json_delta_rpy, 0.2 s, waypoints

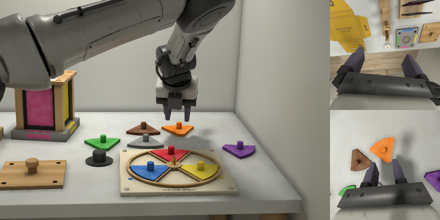R 435 -714 66, 42 -24 -87, -49 -87 0, 36. L 443 -68 288, 1 -2 -100, -52 -85 1, 94. Camera -666 -247 420, 89 -35 -28, -36 -93 3

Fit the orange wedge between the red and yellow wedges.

{"right": {"position": {"x": 20.7, "y": -13.4, "z": -0.3}, "rotation": {"roll": -0.6, "pitch": -0.9, "yaw": 11.4}}, "left": {"position": {"x": 0.1, "y": 0.0, "z": 0.1}}}
